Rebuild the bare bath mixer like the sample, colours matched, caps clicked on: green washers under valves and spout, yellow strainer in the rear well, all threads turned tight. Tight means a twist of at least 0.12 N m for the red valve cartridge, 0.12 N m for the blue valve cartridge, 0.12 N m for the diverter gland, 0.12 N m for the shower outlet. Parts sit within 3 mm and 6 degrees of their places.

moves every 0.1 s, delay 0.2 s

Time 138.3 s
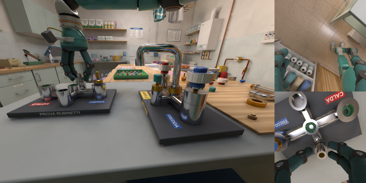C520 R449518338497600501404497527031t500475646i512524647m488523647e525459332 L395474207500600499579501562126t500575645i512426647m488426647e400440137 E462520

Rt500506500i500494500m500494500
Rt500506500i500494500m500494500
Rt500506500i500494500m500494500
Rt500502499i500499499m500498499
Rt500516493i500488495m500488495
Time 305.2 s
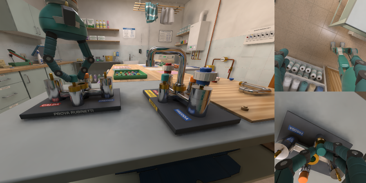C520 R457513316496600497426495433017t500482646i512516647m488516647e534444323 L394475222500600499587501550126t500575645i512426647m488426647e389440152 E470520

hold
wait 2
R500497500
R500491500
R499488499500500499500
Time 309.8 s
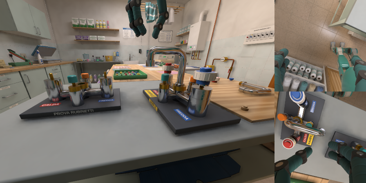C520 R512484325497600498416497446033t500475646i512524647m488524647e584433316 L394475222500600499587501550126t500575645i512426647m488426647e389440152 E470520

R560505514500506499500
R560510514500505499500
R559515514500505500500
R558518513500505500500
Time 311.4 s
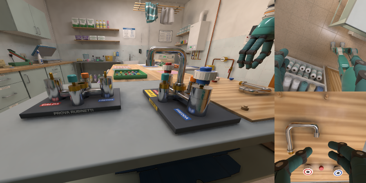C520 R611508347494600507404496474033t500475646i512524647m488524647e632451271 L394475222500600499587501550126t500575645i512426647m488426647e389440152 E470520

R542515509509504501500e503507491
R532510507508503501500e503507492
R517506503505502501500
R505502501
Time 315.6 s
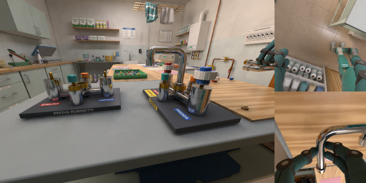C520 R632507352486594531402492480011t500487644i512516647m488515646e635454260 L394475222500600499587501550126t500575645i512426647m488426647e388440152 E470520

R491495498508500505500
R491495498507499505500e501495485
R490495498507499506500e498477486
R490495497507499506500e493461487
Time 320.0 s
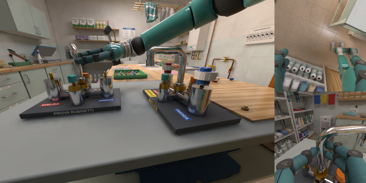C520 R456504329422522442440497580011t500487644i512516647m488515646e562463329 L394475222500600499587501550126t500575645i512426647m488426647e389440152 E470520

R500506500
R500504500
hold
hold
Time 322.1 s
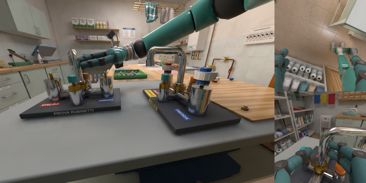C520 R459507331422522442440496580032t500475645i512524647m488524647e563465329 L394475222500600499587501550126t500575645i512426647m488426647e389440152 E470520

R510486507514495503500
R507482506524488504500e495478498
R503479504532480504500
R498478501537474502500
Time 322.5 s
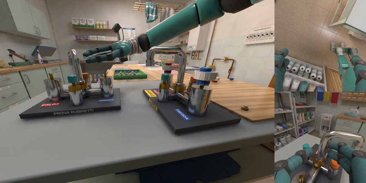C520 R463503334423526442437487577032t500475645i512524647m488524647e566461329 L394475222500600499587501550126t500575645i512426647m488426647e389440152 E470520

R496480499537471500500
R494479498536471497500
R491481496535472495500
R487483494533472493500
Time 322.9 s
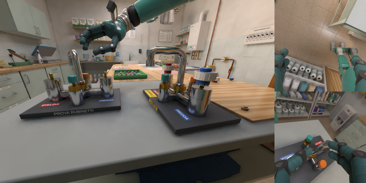C520 R464494335448560439416453526032t500475645i512524647m488524647e556449327 L394475222500600499587501550126t500575645i512426647m488426647e389440152 E470520

R483488493531473490500
R481492492529475488500
R482496491527476486500
R484498493523481487500
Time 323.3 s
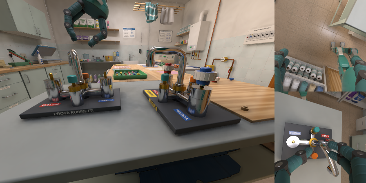C520 R458488333479590461412465467032t500475645i512524647m488524647e539436321 L394475222500600499587501550126t500575645i512426647m488426647e389440152 E470520

R488499495517487490500
R493500497511492493500
R497501499
hold
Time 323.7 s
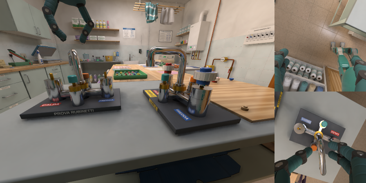C520 R453487331503599488421495439032t500475645i512524647m488524647e522429312 L394475222500600499587501550126t500575645i512426647m488426647e389440152 E470520

hold
R500500499
R500505499t500503499i500498499m500498499
R501514499500499500500t500511497i500491498m500491498
R502522499t500504499i500497499m500496499
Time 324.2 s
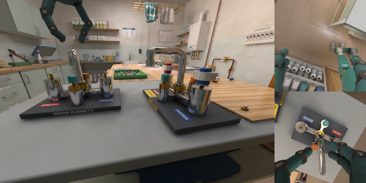C520 R453487331504599490422497438032t500475645i512524647m488524647e520429310 L394475222500600499587501550126t500575645i512426647m488426647e389440152 E470520

R502526498500499500500t500512496i500490497m500490497
R502525498t500495502i500503501m500503501e501505504
R502521499
R501516499t500491503m500506502
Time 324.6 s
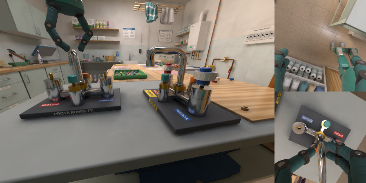C520 R453496331505599490423497437018t500483643i512518645m488518645e521431312 L394475222500600499587501550126t500575645i512426647m488426647e389440152 E470520

R501511499t500497501m500503501
R501506500
R500503500
hold
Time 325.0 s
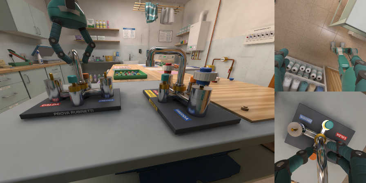C520 R454503330505599490423497437028t500477645i512521646m488522646e521433313 L394475222500600499587501550126t500575645i512426647m488426647e389440152 E470520

hold
hold
Rt500505500i500496500m500495500
hold
Rt500505500i500496500m500495500
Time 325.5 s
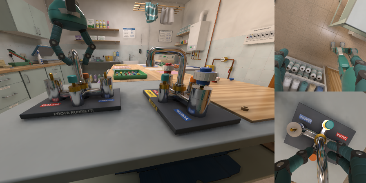C520 R454504330505599490423497437028t500477645i512522646m488522647e521433314 L394475222500600499587501550126t500575645i512426647m488426647e389440152 E470520

Rt500505500i500496500m500495500
Rt500505500i500496500m500495500
Rt500505500i500496500m500495500
Rt500501500i500496500m500499500
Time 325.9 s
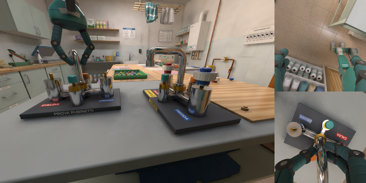C520 R454504330505599490423497437016t500484646i512517646m488516647e521433314 L394475222500600499587501550126t500575645i512426647m488426647e389440152 E470520

Ri500496501
Ri500496500
Rt500518492i500490495m500486494
Rt500530484i500481490m500476489
Rt500529483i500481490m500476489
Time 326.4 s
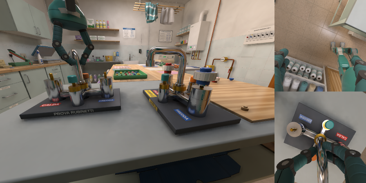C520 R454504330505599490423497437012t500485646i512512647m488515647e521433313 L394475222500600499587501550126t500575645i512426647m488426647e389440152 E470520

R502499498502496502500t500527485
R504499495506489506500t500525485
R504499494507478507500t500525486i500483492
R503499497504466504500
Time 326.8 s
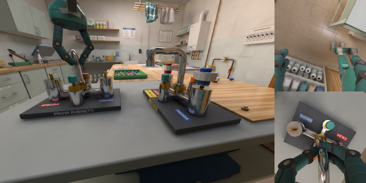C520 R454504330503600493426497433007t500489645i512510645m488514647e523432314 L394475222500600499587501550126t500575645i512426647m488426647e389440152 E470520

R500499499501458501500
R499500500500456500500t500526485i500482491m500475488
R500500500500456500500t500529482i500479489m500472486
R500499500500456500500t500532479i500477487m500470484
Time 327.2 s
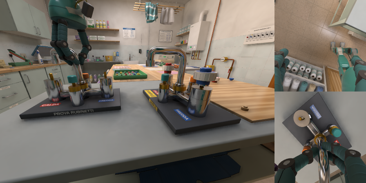C520 R455504329499600498470497405007t500489645i512510645m488514647e528431316 L394475222500600499587501550126t500575645i512426647m488426647e389440152 E470520

R500499500500456500500t500533478i500476487m500469484
R500499500500456499500m500468483e497506501
R500500500500456499500t500533478i500475487
R500499499500456500500t500533477i500475486
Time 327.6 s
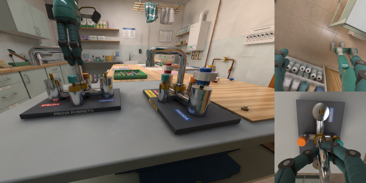C520 R455504328501600497536497407006t500489644i512510645m488514647e527436317 L394475222500600499587501550126t500575645i512426647m488426647e389440152 E470520

R500501499500456500500
R500499500500455500500
R500499500500455500500t500533477m500467482
R500499499500456500500e501502501
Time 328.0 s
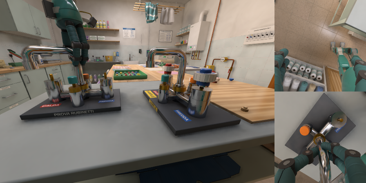C520 R455504328503600498581496442006t500489644i512510645m488514647e526439318 L394476222500600499587501550126t500575645i512426647m488426647e389440151 E470520

R500500499500461500500t500534477i500474486m500466481
R500499499500470500500t500532479i500476487m500467483
R500499500500481501500t500529482i500479489m500470485
R500501500500492500500t500524486i500483491m500474487
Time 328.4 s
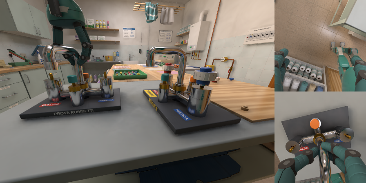C520 R454504328504600500600496508006t500490644i512510645m488514647e526440319 L394475222500600499587501550126t500575645i512426647m488426647e389440152 E470520

R500502500500498500500t500524487
Ri500483492
hold
hold
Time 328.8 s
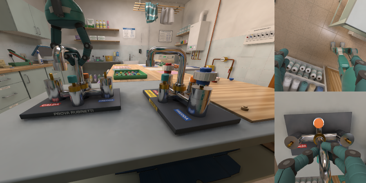C520 R454504328504600501598496520006t500489644i512510645m488515647e526441319 L394475222500600499587501550126t500575645i512426647m488426647e389440152 E470520

hold
R500504500
R500507500t500526485i500482491m500473486
R501509500t500529482i500479489m500470484
R501512500t500532479i500477487m500468482
R500514501t500534477i500475486m500466481
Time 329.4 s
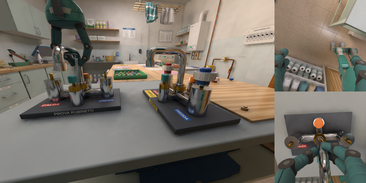C520 R454505328503600501598497520006t500489644i512510645m488514647e527441319 L394475222500600499587501550126t500575645i512426647m488426647e389440152 E470520

R502515500t500536474i500474485m500468483
Rt500537472i500472484m500467482
Rt500538472
R502510500m500466481
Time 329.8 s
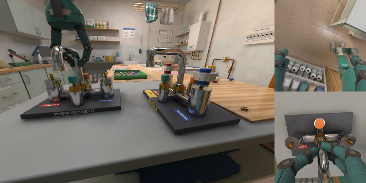C520 R454505328503600502598497520006t500489644i512509644m488513646e526442320 L394476222500600499587501550126t500575645i512426647m488426647e389440152 E470520

R503506500
R503502500
R503499500
R503498499
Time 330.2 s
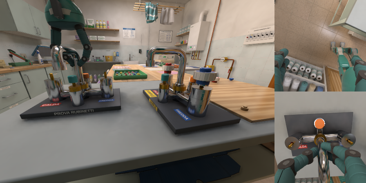C520 R454505328503600501598497520005t500489644i512509645m488513646e526441319 L394475222500600499587501550126t500575645i512426647m488426647e389440152 E470520

R503497499
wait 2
Rt500521489i500485493m500482493
Rt500501500i500499500m500499500
Rt500499500i500502500m500501500
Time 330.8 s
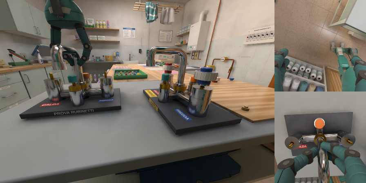C520 R454504328504600501598496520006t500489644i512509645m488514646e527441319 L394475222500600499587501550126t500575645i512426647m488426647e389440151 E470520

Rt500498499i500503500m500503500
R501499499t500499499i500504500m500504500
Rt500494499i500510500m500508500
R500500500t500483500i500521501m500515500
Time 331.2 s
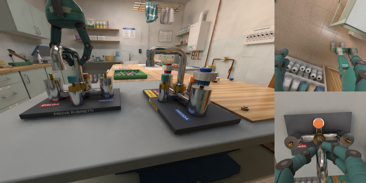C520 R454504328504600501598496520013t500484645i512511645m488516646e527441319 L394475222500600499587501550126t500575645i512426647m488426647e389440152 E470520

Rt500481500i500517501
Rt500489501
Rt500498500
R500495500
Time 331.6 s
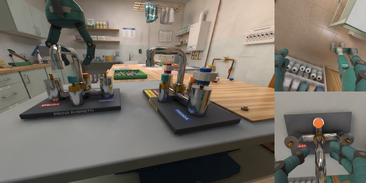C520 R455504328504600501598496520045t500467645i512529646m488529647e527441319 L394475222500600499587501550126t500575645i512426647m488426647e389440152 E470520

R500485500
R500471500
R501460500500501500500
R510459505500503500500
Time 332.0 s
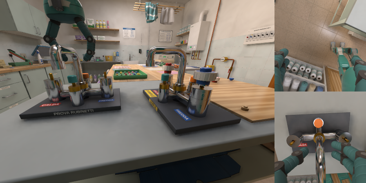C520 R455499328504600501598496520047t500467645i512531646m488531647e527440319 L394475222500600499587501550126t500575645i512426647m488426647e389440152 E470520

R527466512500503500500e524481501
R543483520500503500500e539487506
R553502524500504500500
R556513526500504500500
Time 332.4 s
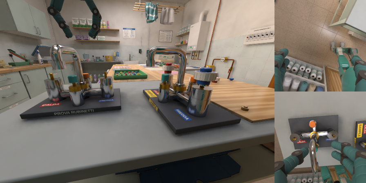C520 R462483332503600501599497516047t500467645i512531646m488531647e532432317 L394475222500600499587501550126t500575645i512426647m488426647e389440152 E470520

R557516526500504499500
R557517526500504499500
R556517526500503500500
R556517526500503500500e547508497
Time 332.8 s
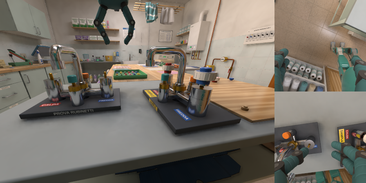C520 R487489343504600501599496510047t500467645i512531646m488531647e554433322 L394475222500600499587501550126t500575645i512426647m488426647e389440152 E470520

R557517526500504499500
R557516526500504499500
R556518526500504500500
R556518527500504500500
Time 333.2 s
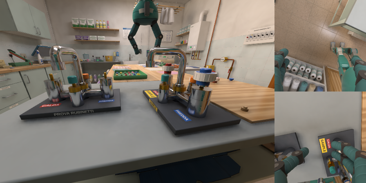C520 R512497354504600500600496505047t500467645i512531646m488531647e575438321 L394476222500600499587501550126t500575645i512426647m488426647e389440151 E470520

R557519526500504499500
R556519526500504499500
R556518526501503500500e522506490
R556519525501503500500e518504491
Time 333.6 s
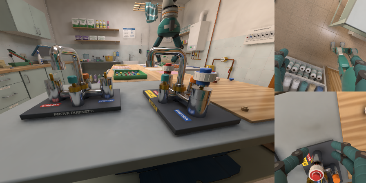C520 R537505366504600500600496499047t500467645i512531646m488531647e590443318 L394476222500600499587501550126t500575645i512426647m488426647e389440151 E470520

R556518525500504500500
R554518525500504500500
R552519524501504499500
R545517521501503499500
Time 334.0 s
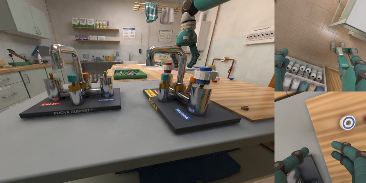C520 R561512377503600499600497493047t500467645i512531646m488531647e598445314 L394475222500600499587501550126t500575645i512426647m488426647e389440152 E470520

R536513516500502500500
R523509511500502500500
R510504505
hold
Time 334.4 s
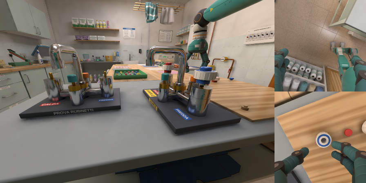C520 R580519385503600499599497489047t500467645i512531646m488531647e600449314 L394475222500600499587501550126t500575645i512426647m488426647e389440152 E470520

hold
hold
hold
R500507501
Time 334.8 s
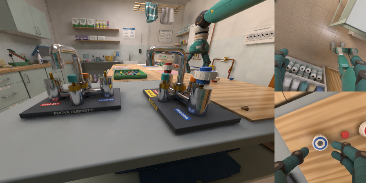C520 R581519386503600499599497488047t500467645i512531646m488531647e599450315 L394475222500600499587501550126t500575645i512426647m488426647e389440152 E470520

R500514501
R500518501
R500518501
R500515501
